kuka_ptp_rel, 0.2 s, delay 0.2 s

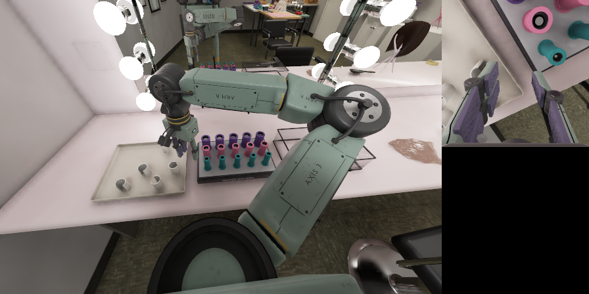R joints 57 110 -73 128 -64 91 -75, 568 73 133, 0 -1 -100, -52 -85 0, 43. Torso joints 566. Base. Head -6 49. Camera 233 -8 533, 66 -7 -75, -10 -100 0

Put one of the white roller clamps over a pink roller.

PTP_REL {A1 -4.60, A2 0.16, A3 -3.43, A4 -1.05, A5 -1.66, A6 -2.38, A7 16.19}
SET_torso({t1 0.8})
